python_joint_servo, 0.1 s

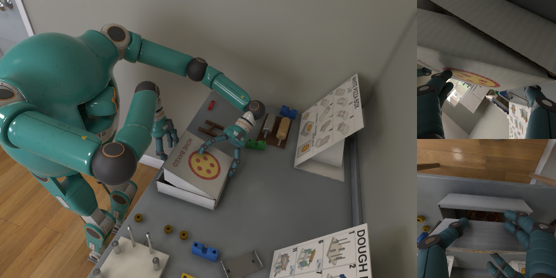R joints 100 28 -77 119 70 -94 13, 362 37 102, 28 0 -96, -14 99 -4, 63, tips 0 -41 146, 12 39 146, -12 39 147. L joints 75 43 -54 59 -52 82 39, 528 69 87, -33 -78 -54, 84 3 -55, 121, tips 0 70 146, 12 -68 147, -12 -68 146. Torso joints 451. Base. Camera 678 -566 798, -21 70 -68, 94 34 7
right.servo_j([1.740, 0.496, -1.339, 2.083, 1.216, -1.638, 0.231])
right.gripper.move(0.063)
right.move_thumb(0.000, -0.041, 0.146)
right.move_index(0.012, 0.039, 0.146)
right.move_middle(-0.012, 0.039, 0.147)
left.servo_j([1.310, 0.743, -0.945, 1.031, -0.902, 1.438, 0.682])
left.gripper.move(0.121)
left.move_thumb(0.000, 0.070, 0.146)
left.move_index(0.012, -0.068, 0.147)
left.move_middle(-0.012, -0.068, 0.146)
torso.move(0.451)
base.move(0.000, 0.000, 0.000)

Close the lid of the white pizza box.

right.servo_j([1.714, 0.489, -1.368, 2.081, 1.174, -1.620, 0.235])
right.move_middle(-0.012, 0.040, 0.147)
left.servo_j([1.310, 0.776, -0.962, 1.123, -0.963, 1.380, 0.676])
left.gripper.move(0.120)
left.move_thumb(0.000, 0.070, 0.145)
